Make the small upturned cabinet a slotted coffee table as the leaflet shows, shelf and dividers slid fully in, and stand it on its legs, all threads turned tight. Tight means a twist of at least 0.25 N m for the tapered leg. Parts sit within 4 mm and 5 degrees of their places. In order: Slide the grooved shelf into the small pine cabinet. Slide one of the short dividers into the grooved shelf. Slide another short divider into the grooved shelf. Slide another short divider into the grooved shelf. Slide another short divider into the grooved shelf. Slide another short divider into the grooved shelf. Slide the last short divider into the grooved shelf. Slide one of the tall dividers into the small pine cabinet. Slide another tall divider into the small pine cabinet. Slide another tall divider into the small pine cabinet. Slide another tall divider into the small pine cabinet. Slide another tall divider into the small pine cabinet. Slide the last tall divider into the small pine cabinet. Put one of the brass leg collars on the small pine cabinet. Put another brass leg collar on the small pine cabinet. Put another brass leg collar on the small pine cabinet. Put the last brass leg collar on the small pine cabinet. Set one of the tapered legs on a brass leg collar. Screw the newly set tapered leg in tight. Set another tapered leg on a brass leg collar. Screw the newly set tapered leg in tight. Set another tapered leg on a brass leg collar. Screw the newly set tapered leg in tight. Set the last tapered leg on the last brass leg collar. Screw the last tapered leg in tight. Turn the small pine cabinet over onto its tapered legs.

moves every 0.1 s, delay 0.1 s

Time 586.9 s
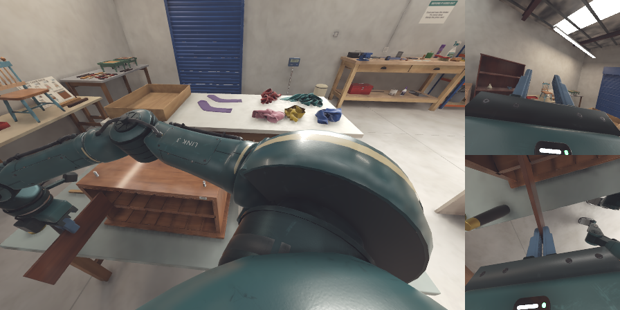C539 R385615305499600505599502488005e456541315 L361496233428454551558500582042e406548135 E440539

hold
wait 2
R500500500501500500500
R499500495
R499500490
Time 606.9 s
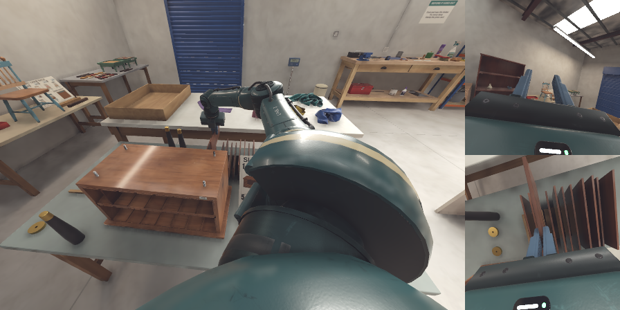C539 R479608431502594534600502490005e526538357 L361496233428454551558500582042e406548135 E440539

R494476491
R492463485e511483498
R490456481501500500500
R488452478
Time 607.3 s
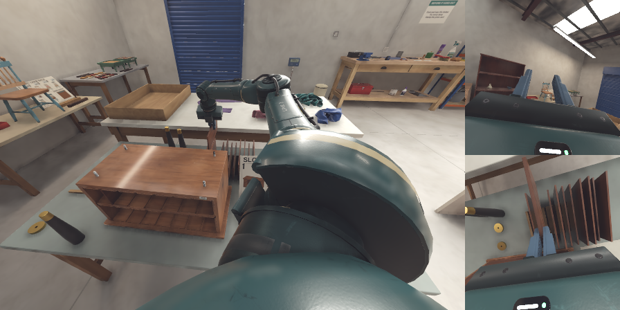C539 R475593425501594535600502491005e531532357 L361496233428454551558500582042e406548135 E440539

R485454475
R481462468500501499500
R477473461
R473485456501500499500e495488498
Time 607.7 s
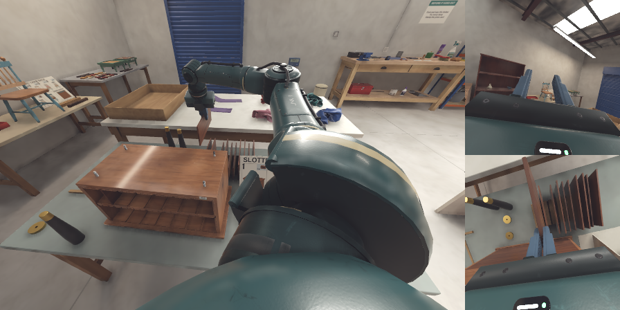C539 R467577411502593536599502490005e532527356 L361496233428454551558500582042e406548135 E440539

R472494453
R471499452
R471501453500501500500
R471501453501501500500
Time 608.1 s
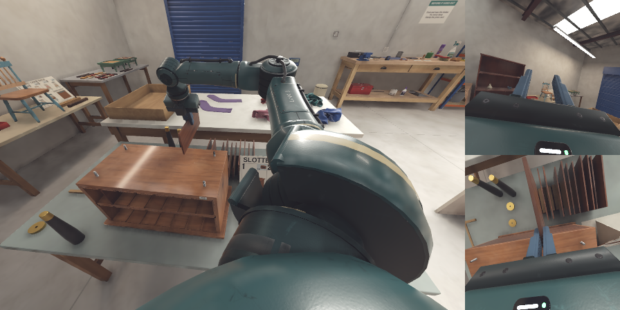C539 R455575391503593537599501490005e527524356 L361496233428454551558500582042e406548135 E440539

R472501452e477489497
R472500452
R472500453501500500500
R472501453
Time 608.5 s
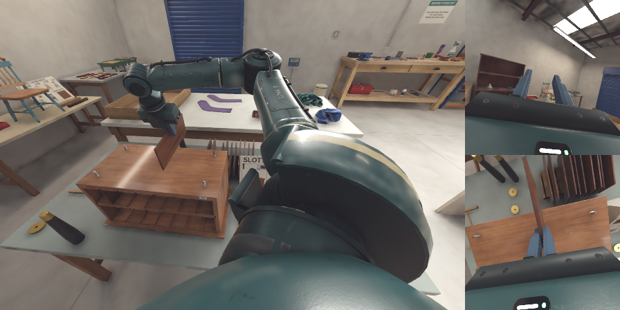C539 R442576370503592538599501489005e515520354 L361496233428454551558500582042e406548135 E440539

R472500453
R471500453500500500500e463491488
R471500453501500500500e460490484
R471499453501500500500e461492482
